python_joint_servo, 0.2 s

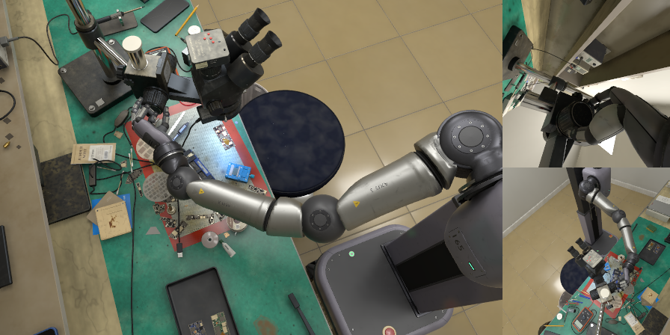R joints 66 -7 -101 52 2 -40 47, 564 -533 236, -42 -90 -14, 80 -44 40, 29, tips 14 12 105, 12 68 105, 6 38 53, -9 35 48. Torso joints 783. Camera 534 -1 1029, -14 -36 -92, -93 36 0
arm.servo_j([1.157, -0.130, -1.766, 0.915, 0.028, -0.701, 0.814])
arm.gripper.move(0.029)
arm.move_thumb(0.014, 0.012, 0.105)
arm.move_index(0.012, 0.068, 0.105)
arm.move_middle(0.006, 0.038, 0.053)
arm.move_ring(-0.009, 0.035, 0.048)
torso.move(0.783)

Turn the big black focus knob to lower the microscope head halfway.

arm.servo_j([1.325, -0.120, -1.519, 0.883, -0.044, -0.660, 0.248])
arm.gripper.move(0.014)
arm.move_thumb(0.015, 0.043, 0.096)
arm.move_index(0.016, 0.039, 0.098)
arm.move_ring(-0.009, 0.036, 0.047)
